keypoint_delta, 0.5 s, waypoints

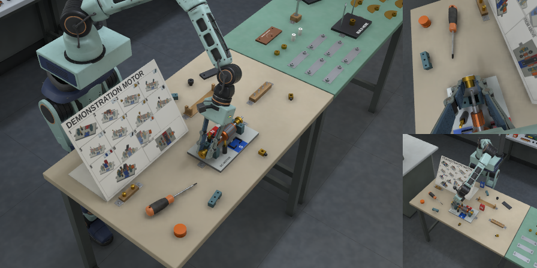R 15 1242 1168, -27 90 -34, -79 0 62, 29. Base. Camera 1301, 0 71 71, 100 0 0

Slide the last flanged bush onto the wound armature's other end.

R505499506480501520525501484 B500500500
